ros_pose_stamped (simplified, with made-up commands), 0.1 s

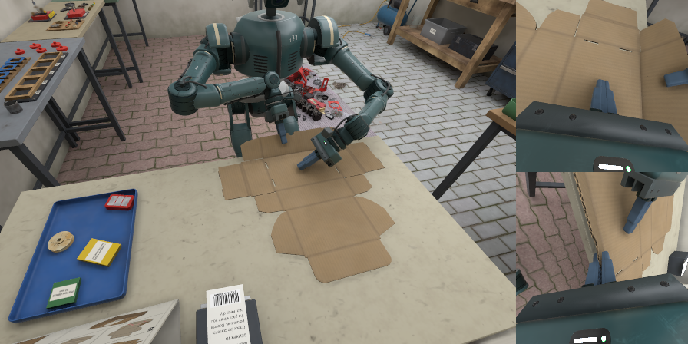R 396 -44 41, 65 11 -75, 76 0 65, 3. L 512 -14 18, 0 -78 -63, -100 0 0, 0. Base. Camera 1047 -304 618, -66 17 -73, 24 97 1
right_pose: {position: {x: 0.3959, y: -0.0438, z: 0.0408}, orientation: {x: 0.647, y: 0.676, z: 0.281, w: 0.212}}
right_gripper: {position: 0.0028}
left_pose: {position: {x: 0.5124, y: -0.0144, z: 0.0180}, orientation: {x: 0.637, y: -0.640, z: 0.304, w: 0.304}}
left_gripper: {position: 0.0000}
base: {forward: 0.0000, left: 0.0000, turn_left: 0.000}

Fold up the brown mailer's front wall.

right_pose: {position: {x: 0.3922, y: -0.0447, z: 0.0420}, orientation: {x: 0.654, y: 0.676, z: 0.271, w: 0.204}}
right_gripper: {position: 0.0000}
left_pose: {position: {x: 0.5224, y: 0.0014, z: 0.0443}, orientation: {x: 0.645, y: -0.640, z: 0.294, w: 0.297}}
left_gripper: {position: 0.0004}
base: {forward: 0.0001, left: 0.0000, turn_left: 0.000}
